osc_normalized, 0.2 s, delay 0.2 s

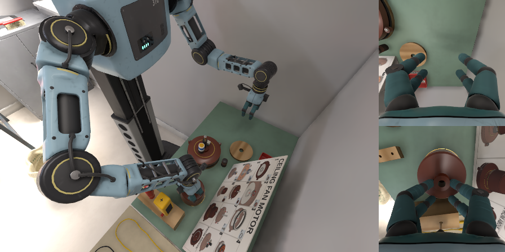R 367 -260 860, 0 0 -100, 94 -34 0, 26, tips 18 -21 131, 19 21 131, -19 21 130, -19 -21 130. L 485 188 952, 0 0 -100, 18 98 0, 60, tips 18 38 131, 19 -39 131, -19 -38 131, -19 38 131. Base. Camera 475 -452 1583, -28 54 -79, 90 43 -2

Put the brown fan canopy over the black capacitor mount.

[0.000, 0.000, 0.000, 0.000, 0.000, 0.000, 0.71, 0.000, 0.047, -0.013, 0.000, -0.056, -0.016, 0.000, -0.019, -0.012, 0.000, 0.019, -0.012, 0.000, 0.000, 0.000, 0.000, 0.000, 0.000, -0.07, 0.000, 0.000, 0.000, 0.000, 0.000, 0.000, 0.000, 0.000, 0.000, 0.000, 0.000, 0.000, 0.000, 0.000, 0.000]
